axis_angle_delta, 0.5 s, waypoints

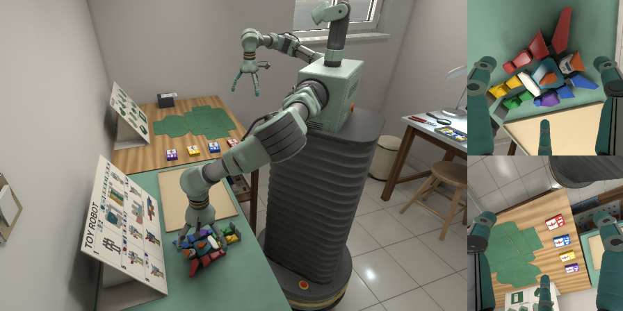R 441 -102 310, 0 0 -100, 0 100 0, 142, tips 0 -82 147, 71 41 147, -71 41 147. L 181 622 62, 1 0 -100, 44 90 0, 142, tips 0 82 146, 71 -41 147, -71 -41 146. Base. Camera -230 1049 748, 47 -70 -54, -83 -55 -1

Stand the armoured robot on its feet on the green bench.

right position: 0.0 0.0 0.0; rotation: -0.92 0.36 0.15 0.1
left position: 0.0 0.0 -3.9; rotation: -0.06 -0.21 -0.98 0.1; index: 0.0 0.0 0.0; middle: 0.0 0.0 0.0
base: 0.0 0.0 0.0
